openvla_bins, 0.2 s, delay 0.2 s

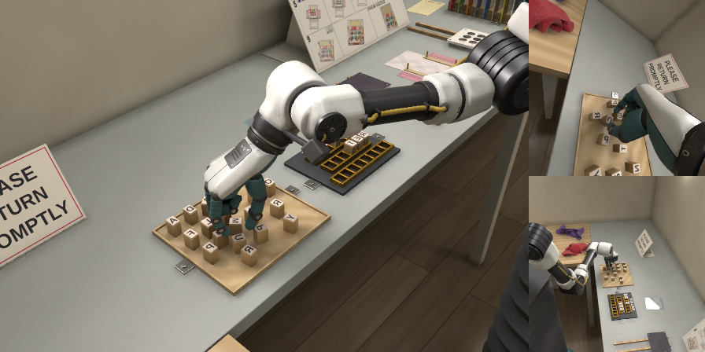R -41 75 808, 3 80 60, -94 24 -26, 12, tips 15 28 124, 15 66 126, 7 43 74, -10 41 66, -22 39 60. Base. Camera 604, -3 -80 -60

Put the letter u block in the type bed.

128 133 132 128 128 128 32 128 128 128 128 128 128 128 128 128 128 128 128 128 128 128 128 128 128
